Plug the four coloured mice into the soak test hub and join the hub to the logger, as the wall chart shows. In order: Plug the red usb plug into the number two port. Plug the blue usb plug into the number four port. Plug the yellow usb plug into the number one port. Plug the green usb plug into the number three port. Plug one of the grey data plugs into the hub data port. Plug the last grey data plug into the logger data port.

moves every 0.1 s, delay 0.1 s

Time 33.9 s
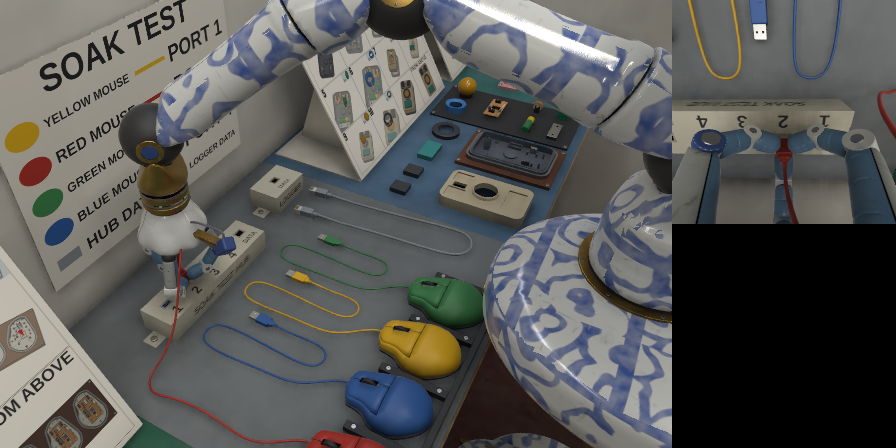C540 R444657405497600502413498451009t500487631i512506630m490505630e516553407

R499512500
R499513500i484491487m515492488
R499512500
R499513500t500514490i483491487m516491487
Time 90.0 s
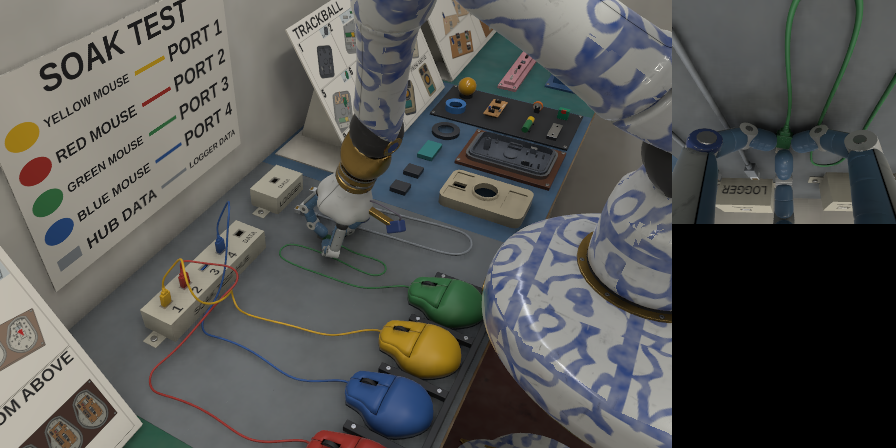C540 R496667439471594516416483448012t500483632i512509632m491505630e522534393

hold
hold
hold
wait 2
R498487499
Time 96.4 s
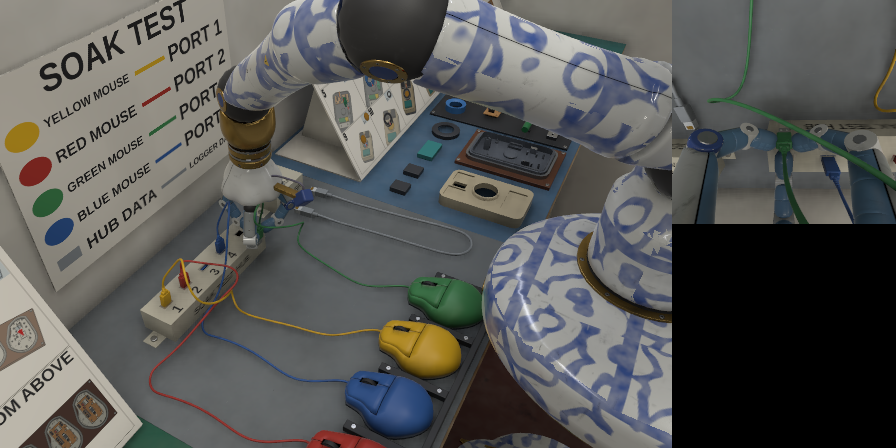C540 R469657430497600502413498451013t500484633i513509632m490505631e513549376

R499499501
R501498500
R503496499
R503491498
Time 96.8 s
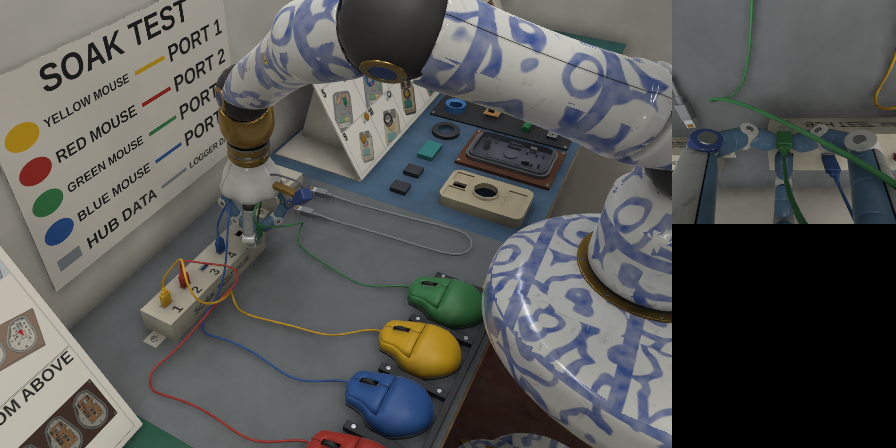C540 R469657431497600502413498451013t500484633i513509632m490505631e513548376

R503488498
R502492499
R500497500
hold
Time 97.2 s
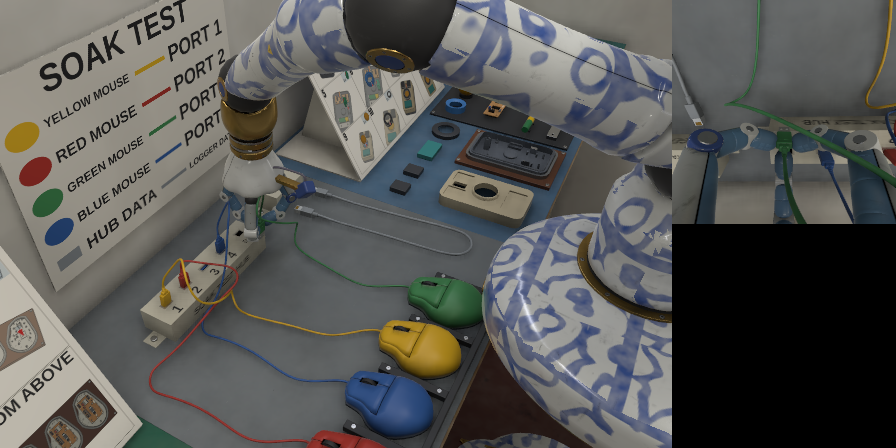C540 R470653430497600502413498451013t500484633i513509632m490505631e514546375

hold
R501485500i497496498m501500499
R501470501500500499500t500505497i494495496m504498498
R502458501499500499500t500507496i492493494m505497496
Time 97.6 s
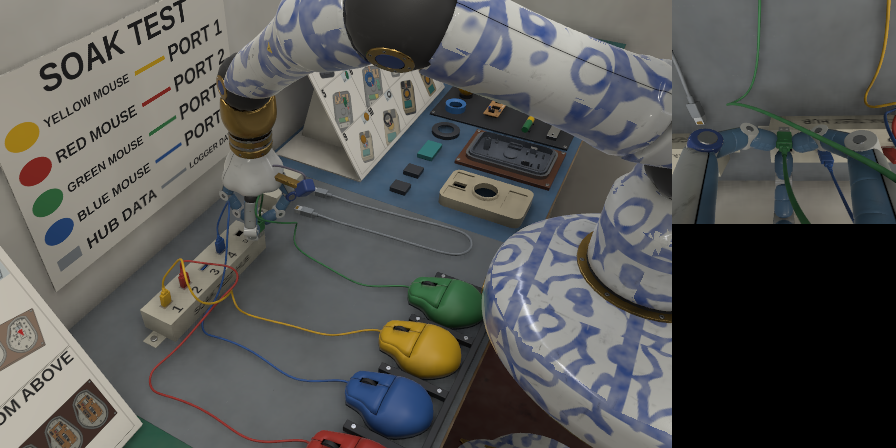C540 R470649430497600502413498451013t500484633i513509632m491505630e515542374

R500454499498500498500t500508495i491492493m506496495
R491456492498499496500t500509494i491490492m506497495
R480464484497499494500t500510494i491489492
R468479475496500493500t500510493i491488491m505498497
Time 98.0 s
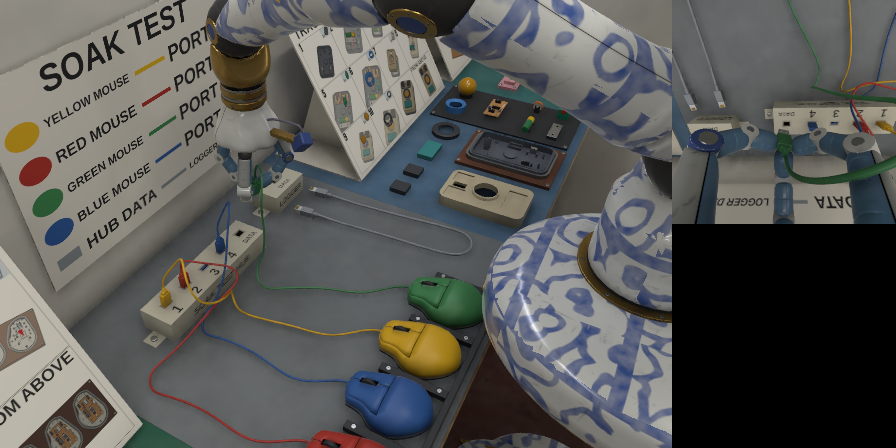C540 R469633429500600500413500451008t500485632i510511632m495502627e518537372

R461496470495500492500t500511492i490487489m506497496
R463514471495500493500i491487490
R471528476496500494500t500510493i492487491m503498498
R484538486t500509494i493487492m501500501
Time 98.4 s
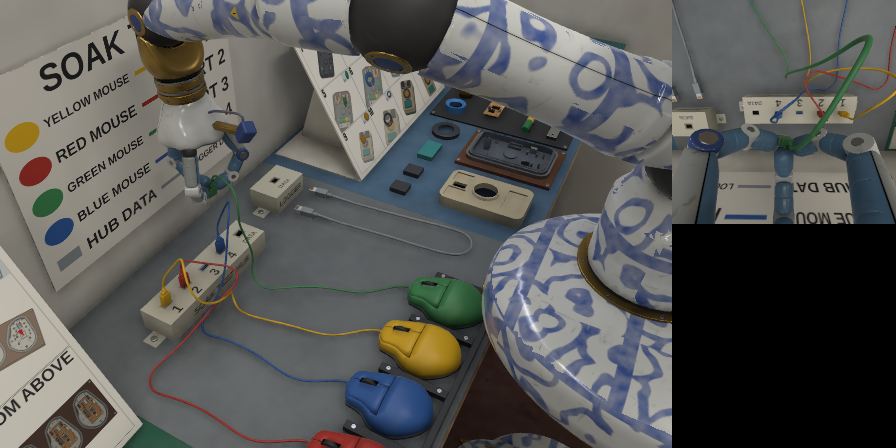C540 R455629418511599495413507450006t500485632i509511632m497501626e513548375

R495543494i495486493m498502503
R502541497t500508495i497486494m497502504
R503535497t500510495i493489493m501500501
R501525499t500509495i493490494m501500500e497509503
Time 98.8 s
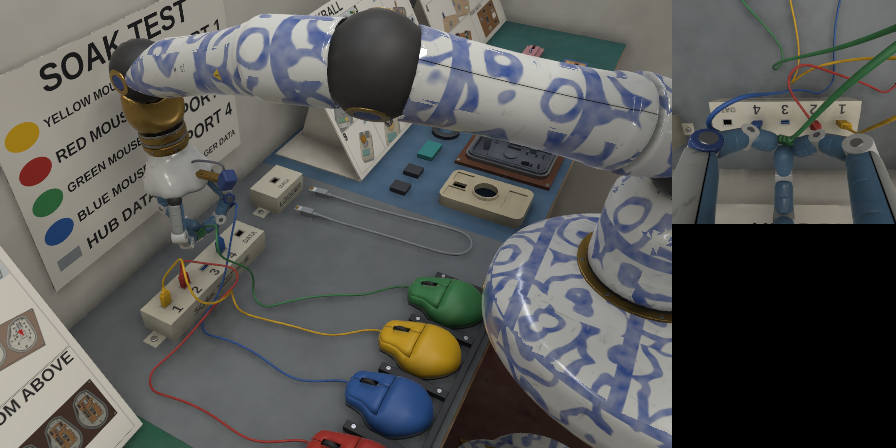C540 R451646414514599493414508450005t500485632i508511632m497501626e509559376

R499516501t500508496i495491495m500500501
R499508501t500506497i497492497m498501502
Ri498492497
hold
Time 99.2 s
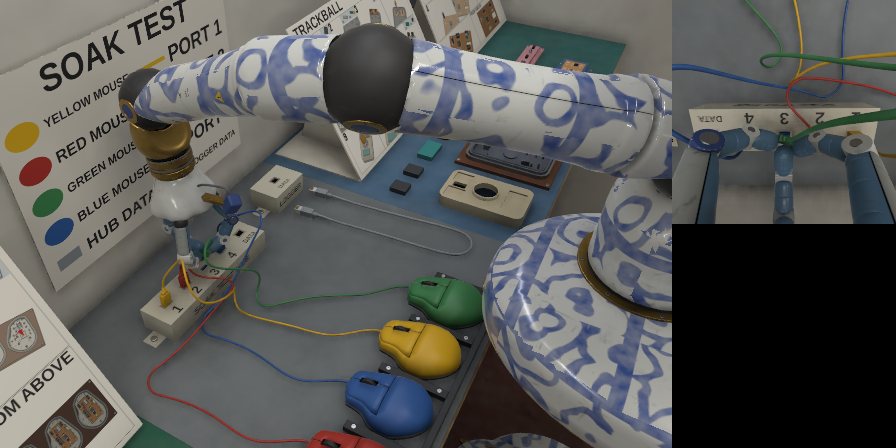C540 R452653414513599492414508450006t500485633i508511632m497502628e508563378

hold
R507499497i498492497m499501501
R513498493t500505497
R519498491t500505498i499493498m498501502
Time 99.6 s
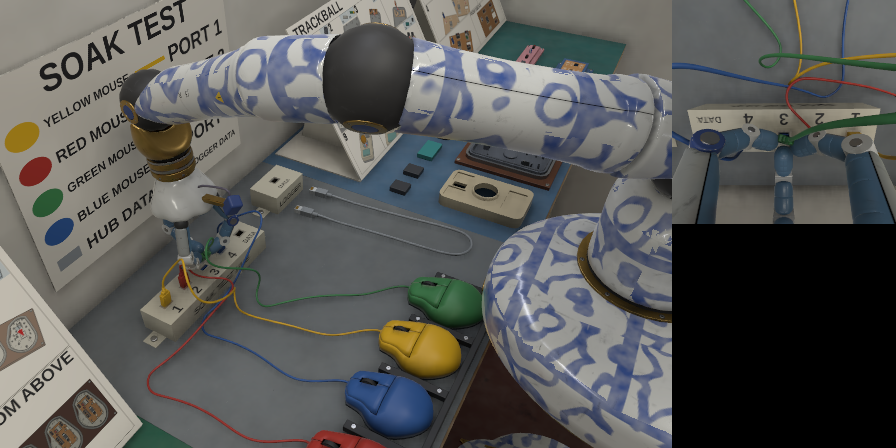C540 R452653413513599492414508450007t500485633i508511632m495502629e508561376

R521500491t500504498i500493498m498501501
R517505493
R510509496i499493498
R503510499
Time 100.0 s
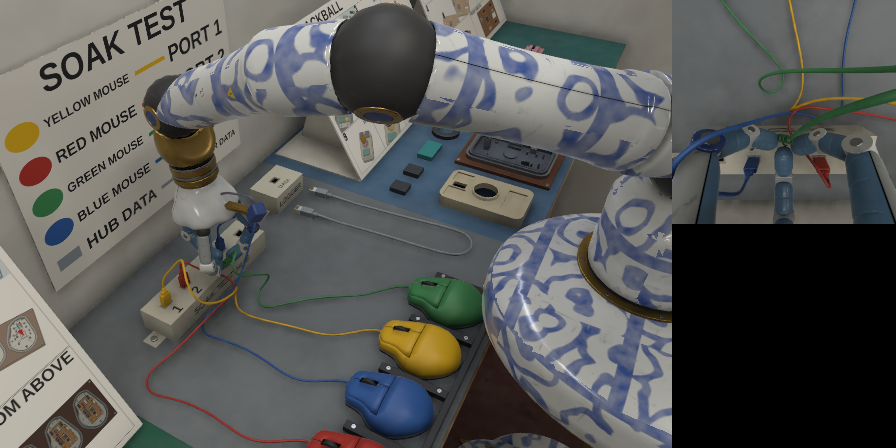C540 R461654409513599493413507450009t500485634i510511633m493504631e510555369

R498508501
R496504503
R495502503
R494500503
